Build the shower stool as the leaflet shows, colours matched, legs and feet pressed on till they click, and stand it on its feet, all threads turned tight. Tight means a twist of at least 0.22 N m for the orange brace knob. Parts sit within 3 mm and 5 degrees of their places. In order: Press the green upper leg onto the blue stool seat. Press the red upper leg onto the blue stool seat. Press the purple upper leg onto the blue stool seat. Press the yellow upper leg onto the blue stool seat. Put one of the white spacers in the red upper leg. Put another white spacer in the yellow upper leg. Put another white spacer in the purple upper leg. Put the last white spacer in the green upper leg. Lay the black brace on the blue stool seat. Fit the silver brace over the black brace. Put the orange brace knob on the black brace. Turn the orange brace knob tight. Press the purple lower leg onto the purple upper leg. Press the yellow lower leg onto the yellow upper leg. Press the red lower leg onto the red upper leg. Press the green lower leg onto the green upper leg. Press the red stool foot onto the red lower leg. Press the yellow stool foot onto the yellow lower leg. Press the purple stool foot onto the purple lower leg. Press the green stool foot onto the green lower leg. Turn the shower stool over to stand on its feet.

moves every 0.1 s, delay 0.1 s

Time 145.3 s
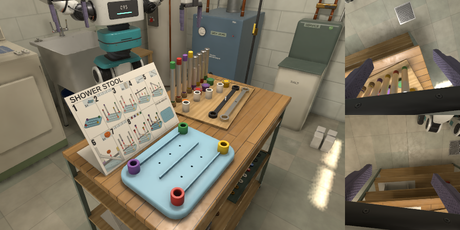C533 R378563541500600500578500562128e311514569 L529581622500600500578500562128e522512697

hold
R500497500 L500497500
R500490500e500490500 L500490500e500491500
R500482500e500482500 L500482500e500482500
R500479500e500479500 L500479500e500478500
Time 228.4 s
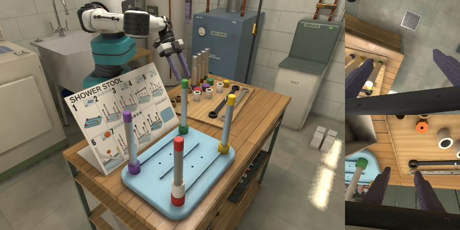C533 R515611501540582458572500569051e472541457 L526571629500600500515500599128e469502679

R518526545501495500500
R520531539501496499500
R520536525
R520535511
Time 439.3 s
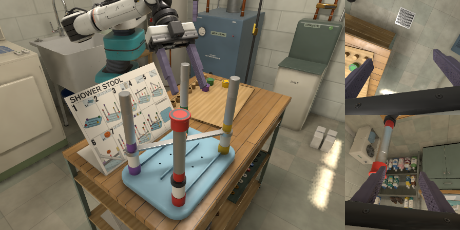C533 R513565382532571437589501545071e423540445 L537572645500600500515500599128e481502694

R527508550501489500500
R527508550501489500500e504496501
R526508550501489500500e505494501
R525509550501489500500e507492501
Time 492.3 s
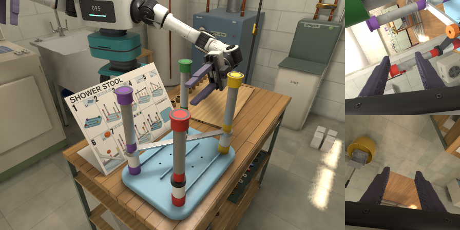C533 R338546486485591461593500464054e299516560 L515583404436518425525597502054e540578528

L513532515499501515500
L513532516499502511500
L509526512500501507500
L506517507
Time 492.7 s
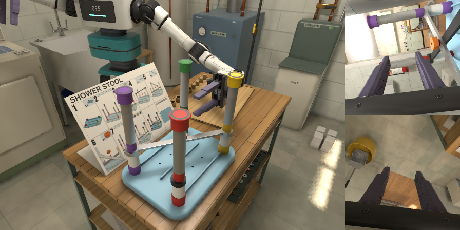C533 R338546486485591461593500464054e299516560 L520597411432501426502600500054e533590528

L503507504
L501502501
hold
hold
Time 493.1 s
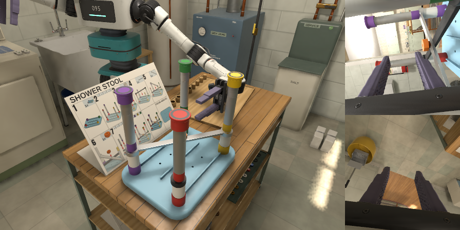C533 R338546486485591461593500464054e299516560 L522601413432500426500600500054e531592528

hold
R500505500e500505500 L500505500e502501499
R500513500e500513500 L500513500e502509499
R500520500e499519501 L500521500e500518499
R500525500e499522501 L500525500e498521498
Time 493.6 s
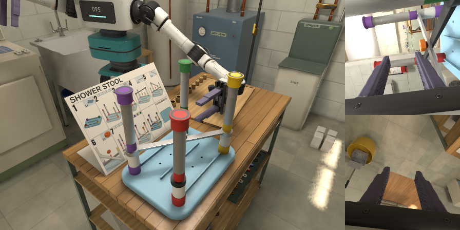C533 R338548486485591461593500464054e299519560 L522604413432500427500600500054e532593528

R500522500e499521500 L500522500e499520498
R500519500e500519500 L500519500e500519499
R500518500e500518500 L500518500e501518499
R500518500e500518500 L500517500e501518500
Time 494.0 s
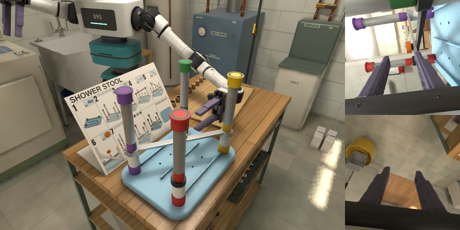C533 R338558486485591461593500464054e299528560 L522614413432500427500600500054e531602527

R500514500e501516500 L500514500e502517501
Re502510500 L500507500e503512501
R500501500
R500500500
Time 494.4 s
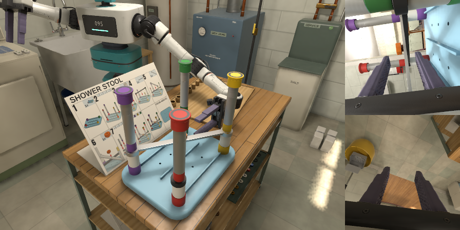C533 R338564486485591461593500464054e299534560 L522620413432500427500600500054e532609528

hold
hold
L496501495
L491500490
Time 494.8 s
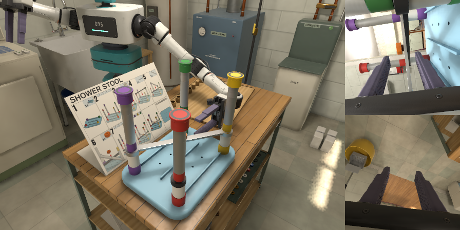C533 R338564486485591461593500464054e299534560 L522620413432500426500600500054e532609528

L486500486
L483501483500501500500
L482501480
L482500480
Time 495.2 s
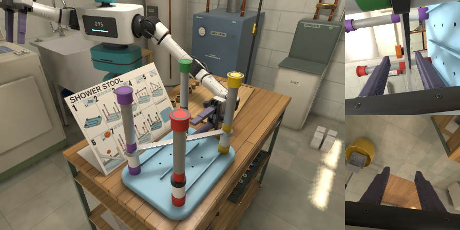C533 R338564486485591461593500464054e299534560 L516620407432500427500600500054e529610523

L482500481
L483500482
L486501485
L490501489
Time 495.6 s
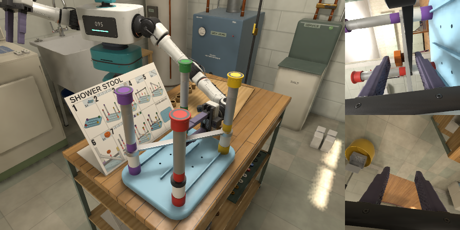C533 R338564486485591461593500464054e299534560 L508620399431500427500600500054e525610516

L495500494
hold
hold
L500500501500500500460
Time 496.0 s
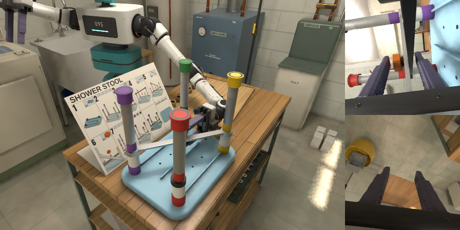C533 R338564486485591461593500464054e299534560 L505620395432500427500600500054e524610514

L500500500500500500460
L500500500500500500460
hold
hold
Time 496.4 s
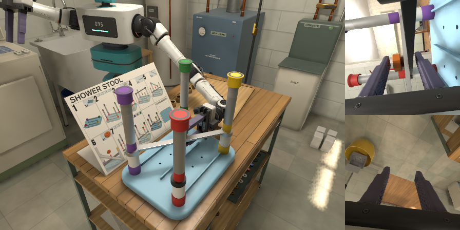C533 R338564486485591461593500464054e299534560 L505620396432500427500600500043e524610514

L500500500500500500465
L500499500
hold
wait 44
L500491500
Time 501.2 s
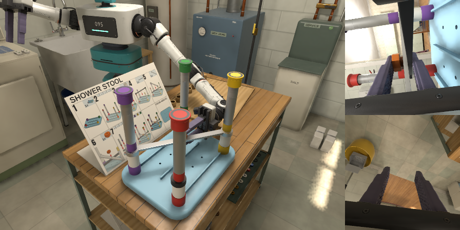C533 R338564486485591461593500464054e299534560 L505620396432500427500600500035e524610514

L500481501
L501469502e513491507
L504456504498500499500e518485507
L508449510492501496500
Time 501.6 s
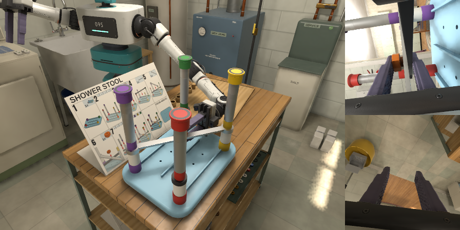C533 R338564485485591461593500464054e299534560 L506615396432503426501600503035e526609517

L511453515489500493500
L512459516488499490500
L511463515486499488500
L510465513486500487500
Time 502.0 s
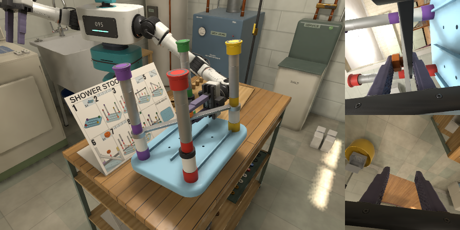C533 R338564485485591461593500464054e299534560 L511600401433503426516598490035e533605523

L510467512486499487500
L510468511486498487500
L509469511486498486500
L509468511487498486500e506495508
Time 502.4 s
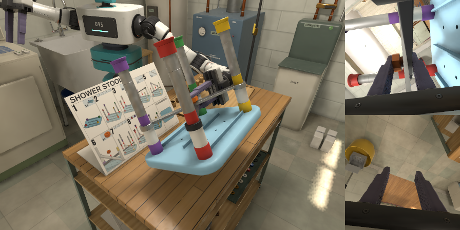C533 R338564485485591461593500464054e299534560 L515590406435503424537589472035e536603527

L509468510488498486500e507493508
L509468510488498485500
L508467510487498485500
L508467508487498486500
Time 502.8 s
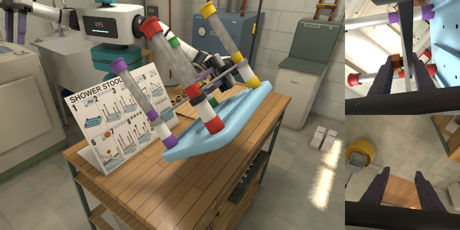C533 R338564485485591461593500464054e299535560 L519580410438507422557572460035e539600530

L507467507487498486500
L506466506487499486500
L506465504488499486500
L504465502488499485500
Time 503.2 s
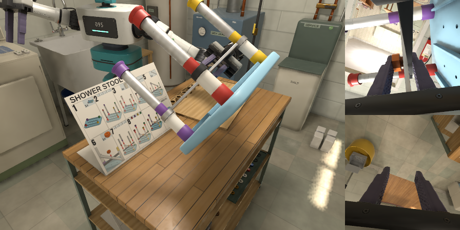C533 R338564485485591461593500464054e299534560 L522569412441508420572549451035e540598530

L502466499487499485500e504487494
L498467495487499485500e504485492
L496468491488499485500e504483490
L494471487488499485500
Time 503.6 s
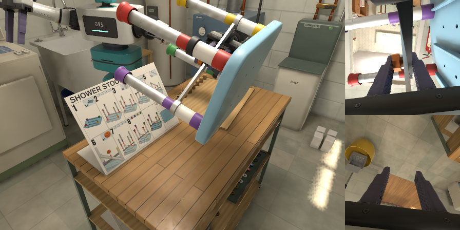C533 R338564485485591461593500464054e299534560 L522557410443509418581523446035e542592527

L492474485488500485500
L490477483488500485500
L488479482488499485500
L487483481488499484500
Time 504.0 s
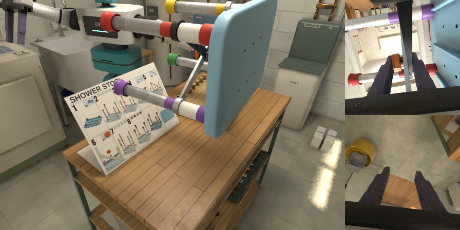C533 R338564485485591461593500464054e299535560 L519550402444509417582494444035e543584522

L486486481488500484500
L485489481487500485500
L486493481487500485500
L486499483488500485500
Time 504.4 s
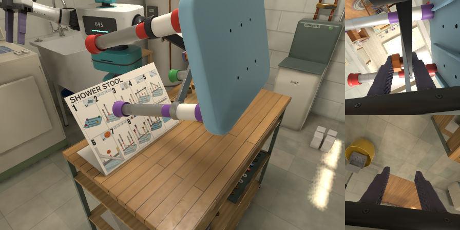C533 R338564485485591461593500464054e299534560 L512548393445507417577466446035e543576517

L486503485489500485500e500482495
L488508490488500485500e500491498
L490513495488500485500e499503498
L493517500488500485500e498516500
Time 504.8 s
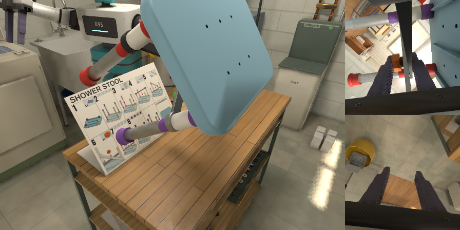C533 R338564485485591461593500464054e299534560 L506553386445505417565440453035e543571515

L495518504488501485500e498521503
L496516508488501486500e497526505
L497515510488501486500e495529506
L498514511487501486500e494529507
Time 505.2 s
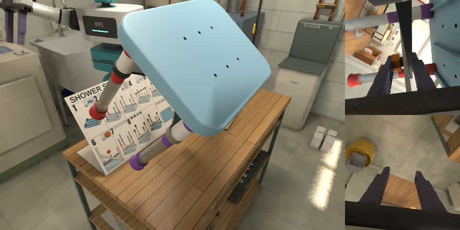C533 R338564485485591461593500464054e299534560 L504565387445504416548420465035e542580516

L498515512487501486500
L499515512488500486500
L500515512488500486500
L500515513488501486500
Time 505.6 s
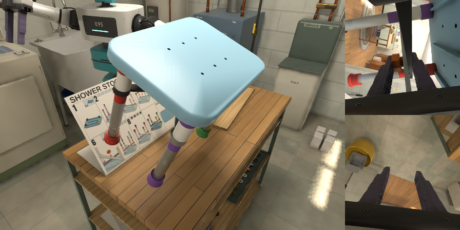C533 R338564485485591461593500464054e299534560 L503576392445502416527406480035e539593520

L501517514489500486500e492523511
L501521516489499486500e492524516
L502525518490499488500e489526517
L502525515494500493500e487523514
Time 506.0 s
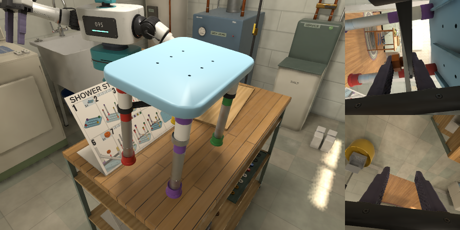C533 R338564485485591461593500464054e299535560 L504588397446501416504400496035e535604526

L501521511497500498500e489517509
L500513506
L499508503
L499502501
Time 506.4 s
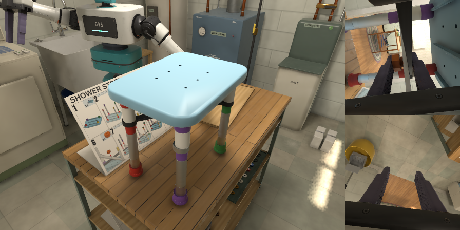C533 R338564485485591461593500464054e299534560 L505599401446501416500400499035e530613531

L499501502
L499500502
L499501501
L500501501
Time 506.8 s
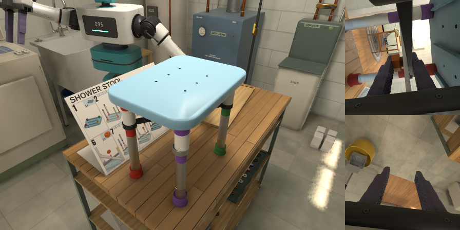C533 R338564485485591461593500464054e299534560 L505601401446500416499400500035e528615531

hold
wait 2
L500499500500500500500
hold
hold
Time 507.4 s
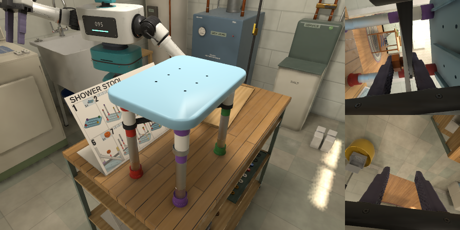C533 R338564486485591461593500464054e299534560 L505601401446500416499400500035e528615531

hold
L500499501500500500519
hold
hold
hold
